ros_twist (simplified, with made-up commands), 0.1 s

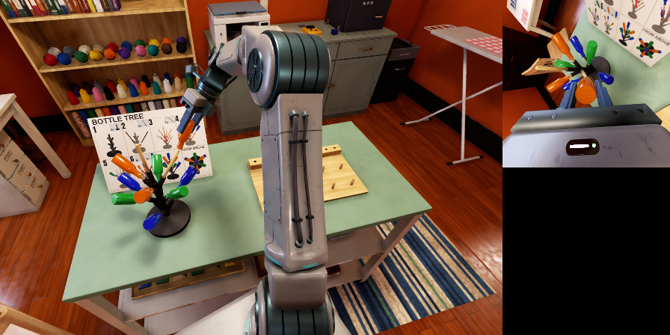R 600 1 346, 7 60 -80, 45 -73 -52, 34. Base. Head -28 46. Camera -22 112 788, 62 -33 -71, -47 -88 0

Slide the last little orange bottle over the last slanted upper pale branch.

twist: {linear: {x: -0.009, y: 0.017, z: -0.023}, angular: {x: 0.00, y: 0.00, z: 0.00}}
gripper: {position: 0.030}
cmd_vel: {linear: {x: 0.000, y: 0.000}, angular: {z: 0.00}}
head: {pan: 0.00, tilt: 0.00}
